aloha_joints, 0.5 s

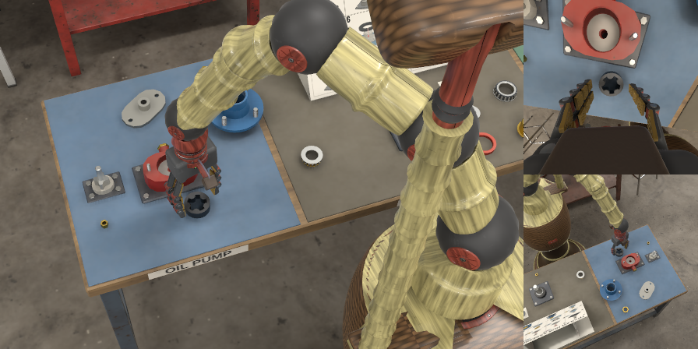R joints -39 28 30 94 0 28 29, 463 348 50, 0 0 -100, 17 -98 0, 76. Torso joints 347. Camera -410 563 1517, 50 -21 -84, -37 -93 1
[-0.678, 0.494, 0.515, 1.642, -0.001, 0.483, 0.505, 0.57, 0.347]

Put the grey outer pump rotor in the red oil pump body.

[-0.675, 0.521, 0.524, 1.626, -0.002, 0.463, 0.503, 0.57, 0.347]
